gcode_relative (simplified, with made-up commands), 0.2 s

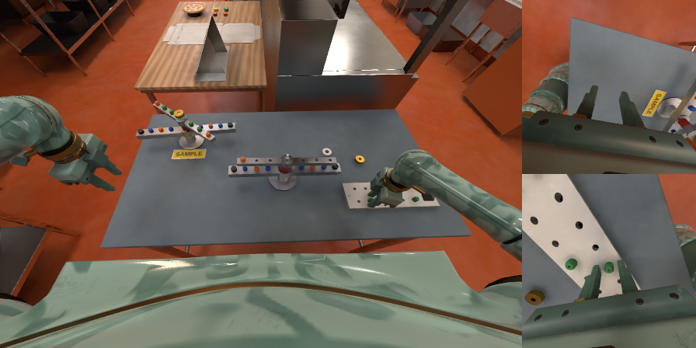R 338 -396 30, 0 -1 -100, -94 34 0, 30. L 350 396 188, 0 -2 -100, 100 1 0, 39. Base. Camera 102 -2 616, 51 -1 -86, -3 -100 0

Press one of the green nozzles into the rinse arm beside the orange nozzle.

T1 G91 G1 X-0.5 Y0.0 Z-0.1
